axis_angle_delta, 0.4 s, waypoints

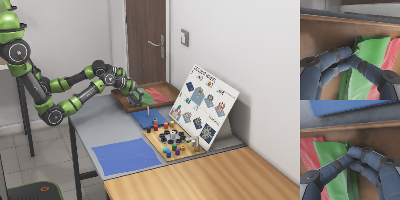R 697 -104 31, 47 0 -88, -88 5 -47, 0, tips 0 -4 142, 12 6 145, -12 5 145. L 704 92 31, 47 0 -88, 88 4 47, 0, tips 0 5 142, 12 -6 145, -12 -6 145. Base. Camera 3 -2091 972, 33 85 -40, 93 -37 -2

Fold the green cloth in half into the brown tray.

right position: -0.5 0.0 0.2; rotation: 0.21 -0.94 -0.28 0.1; thumb: 0.0 -0.8 0.2; index: 0.0 0.6 0.1; middle: 0.0 0.7 0.1
left position: -0.6 0.0 0.1; rotation: -0.59 -0.81 0.00 0.4; thumb: 0.0 0.8 0.3; index: 0.0 -0.6 0.1; middle: 0.0 -0.6 0.1
base: 0.0 0.0 0.0
